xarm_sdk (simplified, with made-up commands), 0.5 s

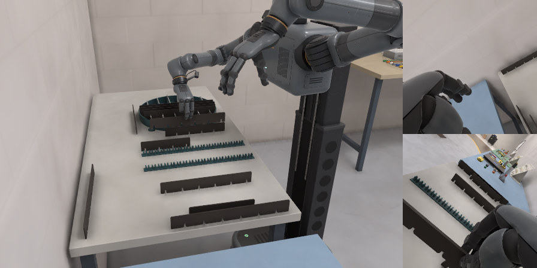R 447 -163 134, 1 6 -100, 5 100 6, 0, tips 16 40 123, 24 55 124, 6 54 125, -14 42 56. L 470 415 454, 0 0 -100, -100 -9 0, 96, tips 17 13 122, 29 -106 123, 6 -107 125, -18 -107 121. Base. Camera 850 1177 725, -29 -85 -44, -94 33 0
right.set_servo_cartesian([447.2, -163.0, 134.1, 176.8, 0.5, 177.3])
right.set_gripper_position(0)
right.move_thumb(16.3, 40.2, 123.3)
right.move_index(24.2, 55.2, 124.1)
right.move_middle(5.6, 54.1, 124.6)
right.move_ring(-13.5, 42.3, 56.4)
left.set_servo_cartesian([469.7, 415.1, 453.8, -179.7, 0.3, -85.0])
left.set_gripper_position(850)
left.move_thumb(16.9, 12.6, 122.0)
left.move_index(29.1, -106.0, 123.5)
left.move_middle(5.6, -106.9, 124.6)
left.move_ring(-18.0, -107.0, 121.0)
base.move(0.0, 0.0, 0.0)

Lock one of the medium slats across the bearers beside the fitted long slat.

right.set_servo_cartesian([430.6, -287.3, 133.0, 177.0, 0.3, 177.3])
right.move_thumb(20.5, 66.9, 110.7)
right.move_index(23.2, 41.2, 118.1)
right.move_middle(5.6, 40.5, 117.4)
right.move_ring(-13.3, 41.5, 56.9)
left.set_servo_cartesian([469.3, 415.4, 453.9, -179.7, 0.3, -85.0])
